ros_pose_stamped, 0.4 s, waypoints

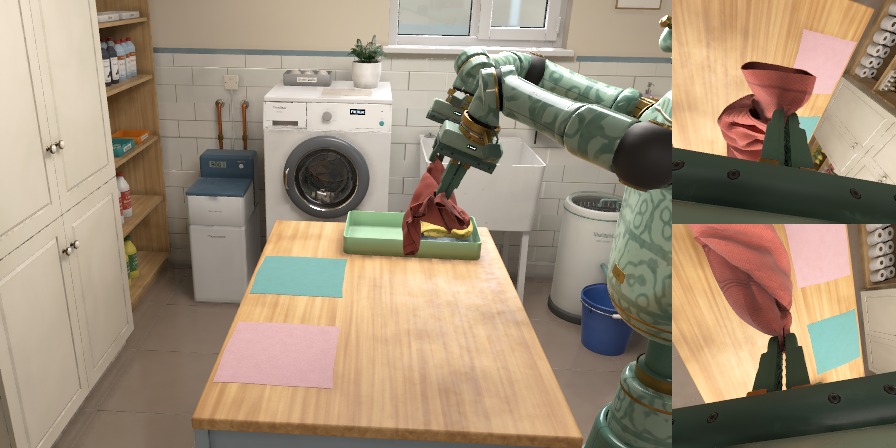R 530 -141 417, 34 15 -93, 94 -3 34, 6. L 536 115 423, 35 -18 -92, 94 1 35, 3. Base. Camera 668 1228 778, 6 -93 -36, -100 -7 1
right_pose: {position: {x: 0.5296, y: -0.1408, z: 0.4173}, orientation: {x: 0.696, y: 0.692, z: 0.179, w: 0.068}}
right_gripper: {position: 0.0057}
left_pose: {position: {x: 0.5359, y: 0.1151, z: 0.4225}, orientation: {x: 0.702, y: 0.684, z: 0.063, w: 0.188}}
left_gripper: {position: 0.0029}
base: {forward: 0.0000, left: 0.0000, turn_left: 0.000}

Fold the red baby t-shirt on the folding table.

right_pose: {position: {x: 0.5308, y: -0.1411, z: 0.4509}, orientation: {x: 0.698, y: 0.691, z: 0.177, w: 0.063}}
right_gripper: {position: 0.0069}
left_pose: {position: {x: 0.5362, y: 0.1152, z: 0.4566}, orientation: {x: 0.700, y: 0.687, z: 0.063, w: 0.186}}
left_gripper: {position: 0.0018}
base: {forward: 0.0000, left: 0.0004, turn_left: 0.000}
